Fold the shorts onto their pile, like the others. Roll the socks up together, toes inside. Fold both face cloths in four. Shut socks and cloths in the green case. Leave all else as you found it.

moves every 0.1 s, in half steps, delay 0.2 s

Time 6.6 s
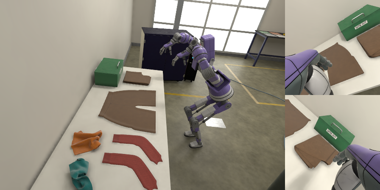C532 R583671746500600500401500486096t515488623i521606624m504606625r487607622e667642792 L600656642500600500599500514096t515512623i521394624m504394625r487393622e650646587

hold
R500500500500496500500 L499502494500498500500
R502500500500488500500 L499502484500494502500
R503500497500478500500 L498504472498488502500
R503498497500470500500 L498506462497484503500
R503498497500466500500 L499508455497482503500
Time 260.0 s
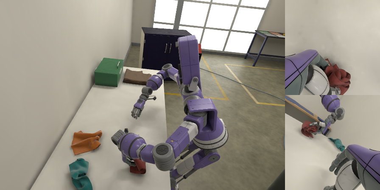C532 R511724526484594470456466417036t515521624i521572625m504572625r487572622e572661614 L516730430587549496549413497019t516471624i521438626m504437625r488442622e541663385

L512510498
L506504499500500498500
hold
hold
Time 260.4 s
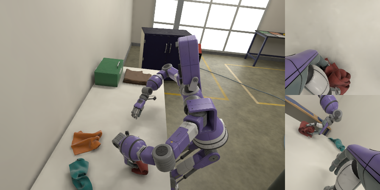C532 R511724526484594470456466417036t515521624i521572625m504572625r487572622e572661614 L520733430589544496544410498019t516471624i521438626m504437625r488442622e541664385

hold
Lt499501501i500498500m500497501r499498500
Lt499514502i501485502m500484502r499487502
L500498502500500502500t499528501i500470501m500471501r500466501
Lt500530499i500469499m500476500r501464499
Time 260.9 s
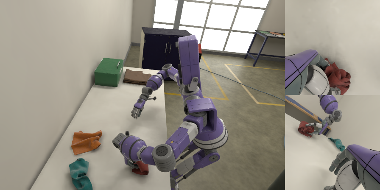C532 R511724526484594470456466417036t515521624i521572625m504572625r487572622e572661614 L520733430590544495544410498022t515472625i521436626m504434626r487440622e541664385

L500498500501500504500m500479498
Li500488497m500478497r500487497
L498506498500500502500i500488497m500479497r500488498
L498506498500500502500i500488497m500479497r500489498
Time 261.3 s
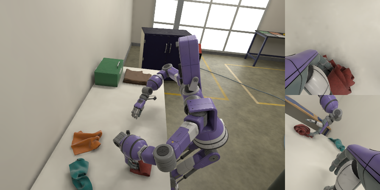C532 R512724526484594470456466417036t515521624i521572625m504572625r487572622e572661614 L520732430589546495546411498077t515503625i521409627m504413626r488408623e542664385

L498506498i500489498m500479497r500489498
L498504498i501489498m500480497r500489498
L496504499502500500500m500481497
L495504497502500502500i501491498
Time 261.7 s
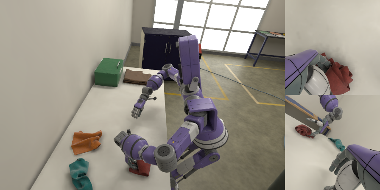C532 R512724526484594470456466417036t515521624i521572625m504572625r487572622e572661614 L520731430588548495548412498086t515505624i521404626m504405625r488403622e542663384

L493504497m500484497r499493498
L492502500500500502500i500493498r499494498
L488502501m499487497r499496499
L487502499m499489498r500498500
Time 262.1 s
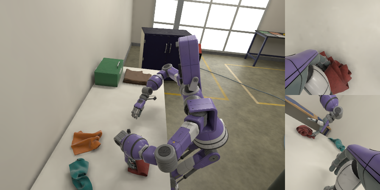C532 R512724526484594470456466417036t515521624i521572625m504572625r487572622e572661614 L519730430587549496549413498091t515505624i521400625m504399625r488398621e543663383

L487500499500500500500i500497498m500491498r500500501
L486498501500500502500i500499499m500493499r500501500
L486498501i501500500m500495500r500502500
L486496501500500502500i501502501m500497500r500503500
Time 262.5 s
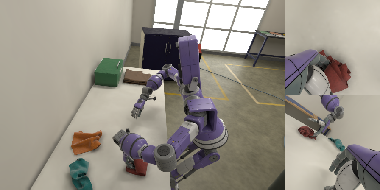C532 R511724526484594470456466417036t515521624i521572625m504572625r487572622e572661614 L517729430586550496550414498094t515505625i521396624m504395624r487396621e542662384

L485496499500500502500i500505501m500499500r500504501
L484494499500500502500i499505501m500502500
L484494499500500502500m500504501
L482494502501500504500m500506501
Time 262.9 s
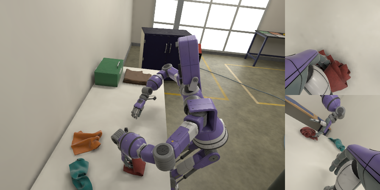C532 R511724526484594470456466417036t515521624i521572625m504572625r487572622e572661614 L514728430585552496552414498094t515505625i521399624m504393624r487400621e541662385

L476492503501500506500m500506501
L470490502500500508500
L467484501501500512500m500503500
L470476502502500518500
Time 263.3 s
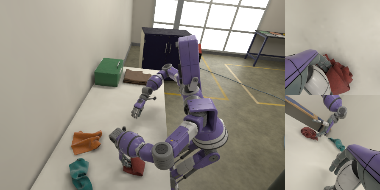C532 R511724526484594470456466417036t515521624i521572625m504572625r487572622e572661614 L508727430583555496555417497089t515505624i521401625m504400625r487401622e539661386

L472466504501500524500
L475458505501500526500e511472485
L479456507501500526500
L485462505501500524500
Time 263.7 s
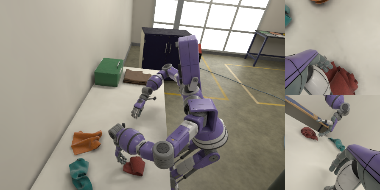C532 R511724526484594470456466417036t515521624i521572625m504572625r487572622e572661614 L502722431575566496566425497088t515505624i521401625m504402625r487401622e540659385

L493478506501500514500
hold
hold
L500500500500500500500
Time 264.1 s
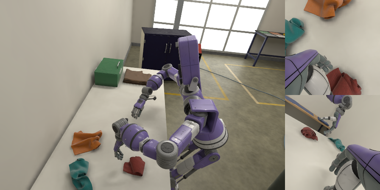C532 R511724526484594470456466417036t515521624i521572625m504572625r487572622e572661614 L500716432566575497575434496088t515505624i521401625m504402625r487401622e542655383

R498498500t500497500i500503500m500503500r500503500 L498498498t500497500i500505500m500503500r500503500
R487490497502506500500t500496500i500505500m500505500r500505500 L489492498501500506500t500492500i500510500m500509500r500509500
R472478494502514498500t500496500i500504500 L480484500501500512500t500489500i500514500m500512500r500512500
R455466489503524497500 L469474498500500518500t500489500i500514500m500512500r500512500
R444458487503530497500 L461468498501500524500t500489500i500511500m500512500r500512500
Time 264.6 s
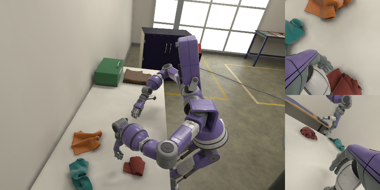C532 R510724526484594470455466418041t515519624i521575625m504575625r487575622e572661614 L499715432564576497576436496080t515501625i521407625m504406625r487405622e542655383

R437456485503532497500 L456468497501500526500t500489500i500506500m500505500r500505500
R434458485503534495500 L453468498501500526500t500497500i500503500m500505500r500505500
R432460486503534497500 L450472496501500526500t500498500m500503500r500503500
R434464485503534497500 L450476496501500526500t500498500i500502500m500501500
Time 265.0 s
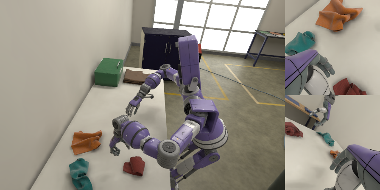C532 R500716523481595476439469427045t515517624i521577625m504577625r487577622e566662612 L491709432552586497586448496051t515487625i521422625m504420625r487420622e543653382

R435470483503532497500 L448480497501500526500t501486498i500508499m500503499
R435476483503532497500e441504461 L448482497501500526500t500499500i501500500m500501500
R433480484503532497500 L446488497501500526500t500502500
R433482484502532498500 L444492498502500528500i500496501e500498500
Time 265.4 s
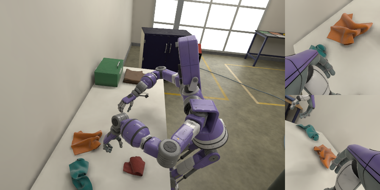C532 R484708520479596484421473445045t515517624i521577625m504577625r487577622e552665604 L478704431532595498594467495038t516478624i521427625m504424625r487422622e543652382

R433484482502532498500 L442494498502500528500e497498503
R433484482502532498500 L442492496501500526500
R431484482502532500500 L440494494501500526500
R431488482502532498500 L438496497501500526500
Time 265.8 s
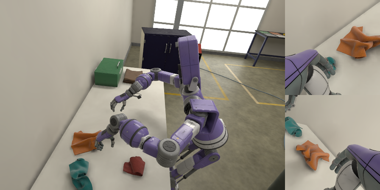C532 R471704517478597490411476462045t515517624i521577625m504577625r487577622e543665596 L467702430516599499599484495045t515483624i521423625m504423625r487422622e542652382

R430488480502532498500 L436496497502500528500
R430490480500532500500e450492429 L434496496502500528500
R437494483502530500500 L440498496501500524500
R444496485502526500500 L448498497500500520500
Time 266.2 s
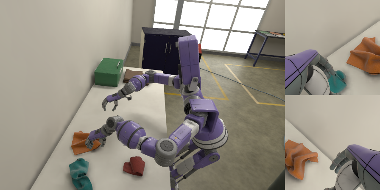C532 R457701513479598496404478484045t515517624i521577625m504577625r487577622e532665583 L453701430497600500600503495045t515483624i521423626m504423625r487422622e540654384

R457498489500518500500 L459500499501500516500
R472500492500512500500 L471500498501500512500
R485500497 L484498499
hold
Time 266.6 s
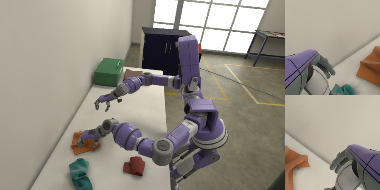C532 R445700510479598500402479502045t515517624i521577625m504577625r487577622e525664571 L441701429483598501598517495045t515483624i521423626m504423625r487422622e538656387

L500500500500500502500
hold
hold
hold
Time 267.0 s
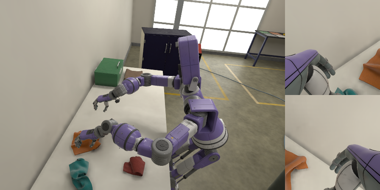C532 R443700510479598501402479504045t515517624i521577625m504577625r487577622e524664569 L439700429479598501598521495045t515483624i521423626m504423625r487422622e537657387

R500500502500502500500 L502502502
R503500505 L505502505 B502502500
R506500507500500500500 L506500509 B503504500
R506502509 L506500509 B504506500
R511502512 L509502512 B505507500
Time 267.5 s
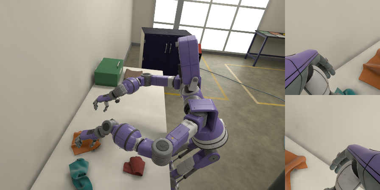C532 R443700510479598501402479505045t515517624i521577625m504577625r487577622e524664569 L439701429479598501598521495045t515483624i521423626m504423625r487422622e537657387

R514500516 L514500516 B506508500
R514500519 L514500517e502494498 B507510500
R515500521 L517500521 B508511500
R519500521 L517500521 B508512500
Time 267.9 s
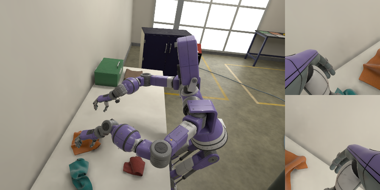C532 R443700510479598501402479505045t515517624i521577625m504577625r487577622e523664569 L439701429479598501598521495045t515483624i521423626m504423625r487422622e535657384

R519500523e514494526 L519500523 B509512500
R520500526 L521500524 B509513500
R520500524 L520500526 B510513500
R520502524 L520502524 B510514500
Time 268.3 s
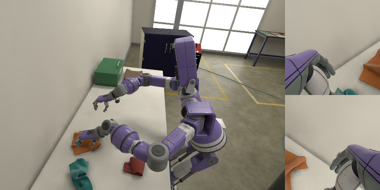C532 R443701510479598501402479505045t515517624i521577625m504577625r487577622e522664570 L439701429479598501598521495045t515483624i521423626m504423625r487422622e532656379

R520500526 L520500526 B510514500
R520500526 L522500526 B509514500
R521500524 L520500526 B509513500
R520500524 L520500524 B509513500
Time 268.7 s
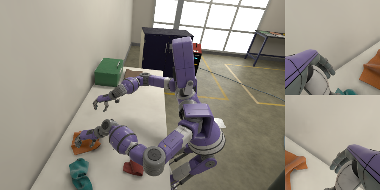C532 R443700510479598501402479505045t515517624i521577625m504577625r487577622e521664570 L439700429479598501598521495045t515483624i521423626m504423625r487422622e527657374

R517502521 L517502523 B509512500
R515500521 L517500521 B508511500
R514498519 L514498519 B507509500
R514500517 L514498517 B506508500
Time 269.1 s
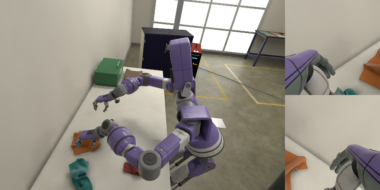C532 R443701509479598501402479505045t515517624i521577625m504577625r487577622e521665570 L439701428479598501598521495045t515483624i521423626m504423625r487422622e523657369

R513500514 L512500516 B505508500
R508500510 L508500510 B504506500
R506500507 L508500507 B503505500
R505500505 B502503500
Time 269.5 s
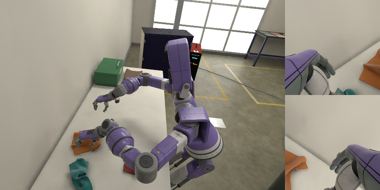C532 R443701510479598501402479505045t515517624i521577625m504577625r487577622e521665570 L439701429479598501598521495045t515483624i521423626m504423625r487422622e519658366

R503500503 L501500504
hold
hold
hold
